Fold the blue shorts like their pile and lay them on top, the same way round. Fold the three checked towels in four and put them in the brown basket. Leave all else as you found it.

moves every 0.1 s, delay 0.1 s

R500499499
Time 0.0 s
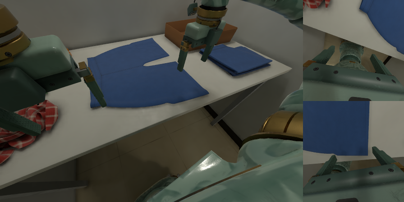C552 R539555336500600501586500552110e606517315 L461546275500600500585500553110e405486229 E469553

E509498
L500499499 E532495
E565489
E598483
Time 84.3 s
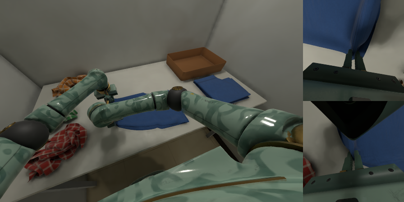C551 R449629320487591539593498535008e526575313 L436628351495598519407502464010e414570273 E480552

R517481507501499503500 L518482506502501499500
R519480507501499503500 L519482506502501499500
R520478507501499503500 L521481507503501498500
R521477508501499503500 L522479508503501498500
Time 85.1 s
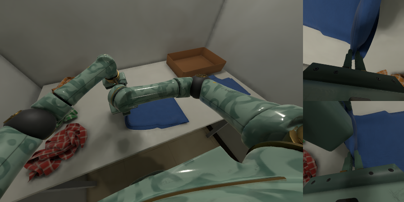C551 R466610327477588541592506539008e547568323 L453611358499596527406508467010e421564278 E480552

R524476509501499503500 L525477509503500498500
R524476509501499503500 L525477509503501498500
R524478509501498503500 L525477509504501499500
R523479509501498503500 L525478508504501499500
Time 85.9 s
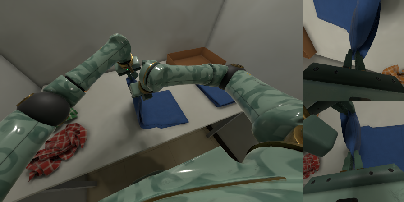C551 R486592335467584542589513544008e572559326 L473593366504593536406516470010e434554284 E480552

R517485507500499502500 L518484506503500499500
R515486506501499502500 L516485506503501499500
R515487506501499502500 L516486505502501499500
R514488505 L515487504502500499500
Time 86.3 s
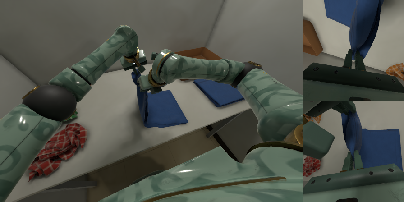C551 R493586337463583542588516545008e582556324 L481586369506592539406518472010e441549286 E480552

R509493503500500501500 L510492502
L503496501
hold
hold
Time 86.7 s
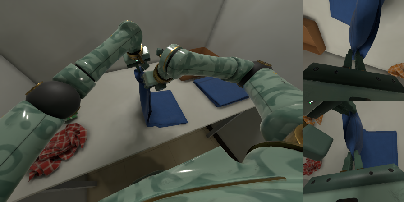C551 R496583339462582542587517545008e587554323 L484583370506591540406519472010e445547286 E480552

hold
L501499499
hold
L501498499
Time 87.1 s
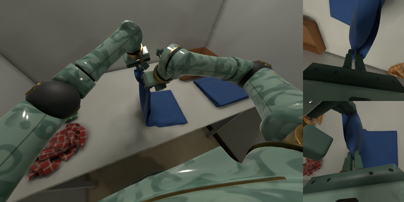C551 R496583339462582542587517545008e587554323 L484583370506591540406519472010e445547286 E480552

hold
hold
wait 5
L499499498 B500499500
R499499498 L498499498 B501498500
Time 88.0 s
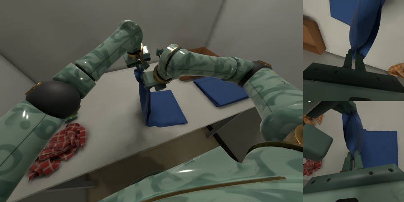C551 R496583339462582542587517545008e587554323 L484583370506591540406519472010e445546286 E480552

R498500497 L498500498 B501497500
R497500497 L497500498 B501497500
R496499497 L496499497 B501496500
R495498496 L496498495 B502495500
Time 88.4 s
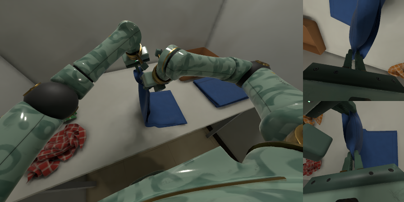C551 R495583338462582542587517545008e586555323 L483583369506591540406519472010e443547286 E480552

R495499495 L495499495 B502494500
R495500495 L494500496 B502493500
R494500494 L493500495 B502492500
R493499494 L493499494e488501499 B503491500
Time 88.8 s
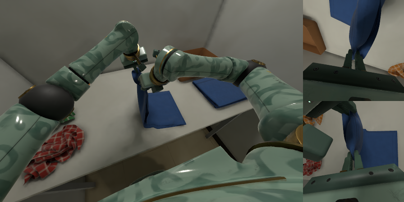C551 R493583336462582542587517545008e583554324 L481583367507591540406519472010e439549286 E480552

R492499493 L492499493e486500499 B503491500
R492500493 L491499493 B503490500
R491500493 L491500492 B503489500
R490499492 L491499492 B503489500
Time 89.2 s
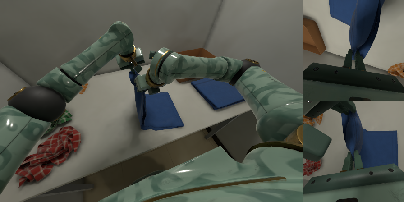C551 R490583333462582542587517545008e579554325 L477583364506591540406519472010e433549285 E480552

R490499492 L490499492 B504488500
R489499491 L489499492 B504487500
R489499491 L489500491 B504487501
R489499490 L489500490 B504486501
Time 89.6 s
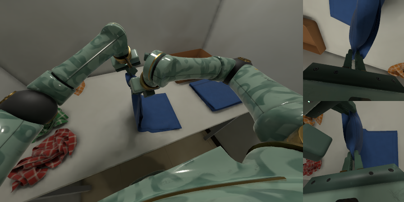C551 R485583330462582542587517545008e574554326 L473583361507591541406519472010e427551283 E480552

R488499490 L488499490 B504486500
R488500490 L487499491 B505485500
R488500490 L488499490 B505485500
R487499489500499500500 L487499490 B505485500
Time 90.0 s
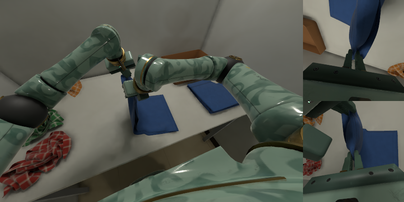C551 R480583326462582542588517545008e567553328 L468583357507591541406519472010e420553281 E480552

R487499489 L486499489 B505484500
R487499489 L486499489 B505484500
R487500489 L487500489 B505484500
R486499488 L487500489 B505483500
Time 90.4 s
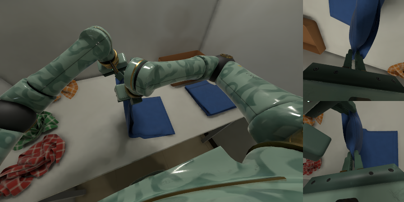C551 R474583321462582542587517546008e559552328 L462583352507591541406520472010e413554278 E480552

R486499488 L486500489 B505483500
R486499489 L486499489 B505483501
R486499489 L486499488 B505483500
R486499488 L485499488 B505483500
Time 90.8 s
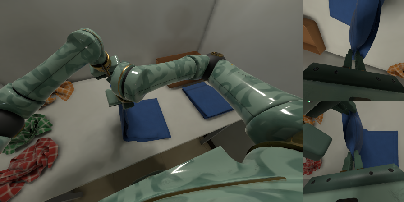C551 R468583317462582542587517546008e551551328 L456583348507591540406520472010e407555274 E480552

R487500488 L486500489 B505483500
R486499489 L486500489 B505483500
R486499489 L486499489 B505484500
R486499488 L486499489 B505484500
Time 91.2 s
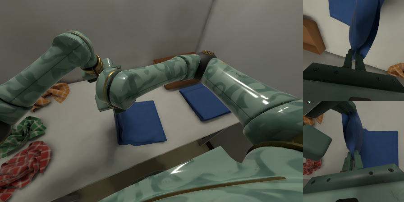C551 R462583312462582542587517546008e543549327 L450583343507591540406520472010e401556270 E480552

R486500488e483501496 L486499489 B505484501
R487499489e483501495 L487500489 B505484501
R488499490 L487499490 B505484500
R488499490 L487499490 B505484500
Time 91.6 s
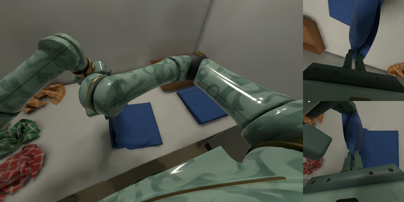C551 R456583307462582542587517546008e535549326 L444583338507591540406520472010e395556265 E480552

R488499490 L488499490 B504485500
R488499490 L488500490 B504486500
R489499490 L489500490 B504487500
R489499490 L489499491 B505487500
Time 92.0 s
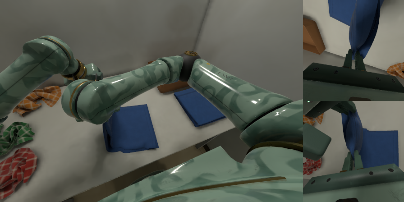C551 R451583303462582542587517546008e529548324 L439583334507591540406520471010e390557261 E480552

R489500491 L489499492 B504487500
R490500492 L490499492 B504487500
R491499491 L490499492 B503488500
R491499492 L491499492e495504492 B503489500
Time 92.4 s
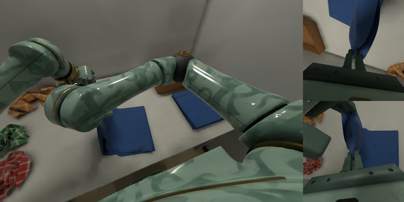C551 R446584300462582542587517546008e523547321 L434583331507591540406520472010e387557257 E480552

R492499494 L492500493e495504493 B503490500
R492499493 L493500494 B503490500
R493499494 L493499495 B503491500
R494499494 L493499494 B503492500
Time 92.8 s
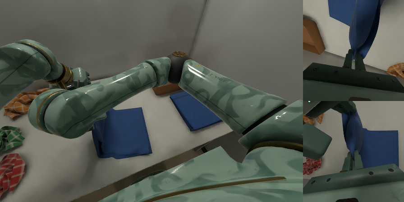C551 R443583297462582542587517546008e519546319 L431583328507591540406520471010e384557253 E480552

R495499495 L494499495 B502493501
R495499496 L495499496 B502494501
R496499496 L496499496 B502495500
R496500496 L497500496 B501496499
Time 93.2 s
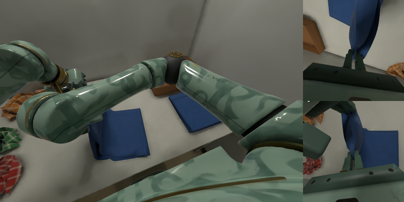C551 R440583295462582542587517546008e517546318 L429583326507591540406520471010e383557251 E480552

R497500497 L497500497 B501496500
R498499497e498504498 L498499497 B501497500
B501498500
R499500499 L499500499
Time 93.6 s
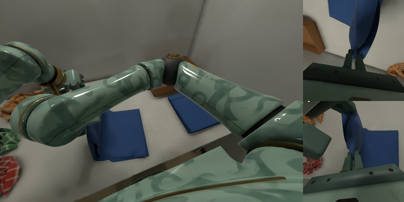C551 R439583294462582542587517546008e515546317 L427583325507591540406519471010e382557249 E480552

hold
hold
hold
L501499500
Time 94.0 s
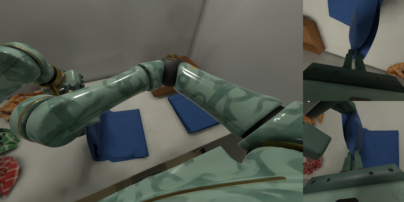C551 R439583294462582542587517546008e515547317 L427583325507591540406520471010e382558249 E480552

hold
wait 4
R505505502 L506505502499500501500
R510510504499500501500 L511511505499500502500
R513513506 L514514507498500503500
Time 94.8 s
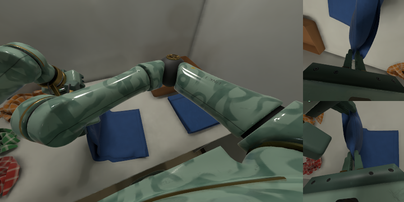C551 R440584294462582542587517546008e516547317 L428584325506592540406519471010e383558250 E480552

R513514506499501502500 L514513507498500503500
R513515505 L515514506498500503500
R514515506499501501500 L516516506499500503500
R516516506499500501500 L518517507498501503500
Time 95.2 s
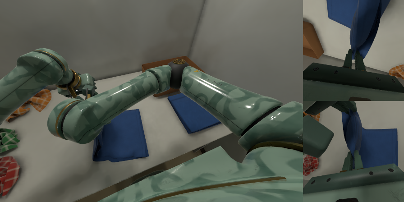C551 R445591297460582541587520545008e522553320 L434590328503593537405514471010e387560256 E480552

R518518507499500502500 L519518508498501503500
R519519508498501502500 L520518509498500504500
R520519508498501502500 L522519509497500504500
R521520508499501502500 L523520509497500504500
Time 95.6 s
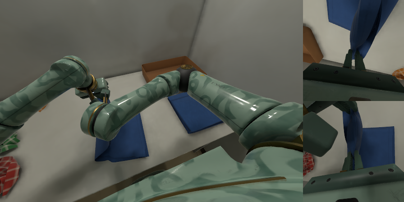C551 R452598300459582540587523544008e532559322 L442599332498594533405508471010e395563262 E480552

R522521509499501502500 L524522509497500504500
R523521509498500502500 L525522510497500504500
R523521509498500502500 L525521510497501504500
R524521509498500502500 L526520509497500504500
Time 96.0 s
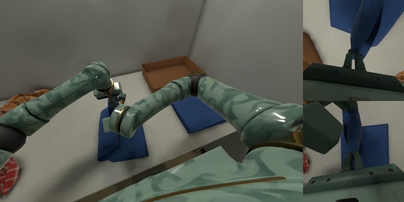C551 R461607304456582538587526543008e545566324 L452608337493596528404501471010e406565270 E480552

R523520508498500502500 L526520508497500503500
R523519506498499502500 L525519507497500503500
R523519506498499502500 L524519506497500503500
R523517506498500503500 L523517506498500503500
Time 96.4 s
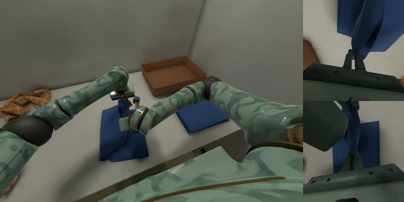C551 R471616308454581535586530542008e560571323 L462617340488597523404494471010e419568276 E480552

R522516506498500503500 L523516505498500503500
R520514505 L521514505498500502500
R519514504499499501500 L520514505498500502500
R518513504498499502500 L519513504498500502500
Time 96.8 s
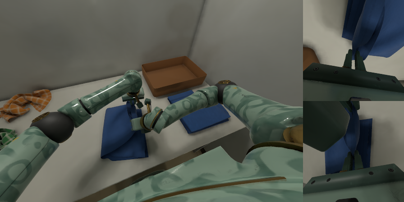C551 R480624311451581533584534542008e574573320 L472624343484597519405489471010e432569279 E480552

R517511504 L518512503498500502500
R516510503499500501500e519496495 L517511503498500502500
R514510502499500501500e517496496 L515509502
R509506502 L509505501499500501500
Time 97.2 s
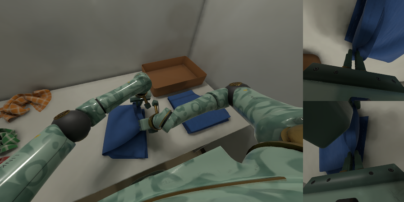C551 R488629313449580531583537542008e584573317 L479630345480597515405485472010e445569281 E480552

hold
hold
hold
hold
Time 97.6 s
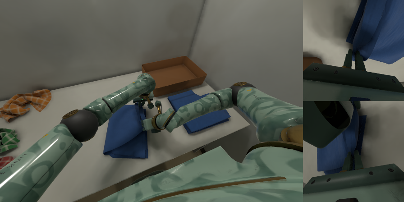C551 R490631313449580530583537541008e586572316 L482631345479597514405484472010e450568281 E480552

hold
L500500500
L500500501
hold
L500500500
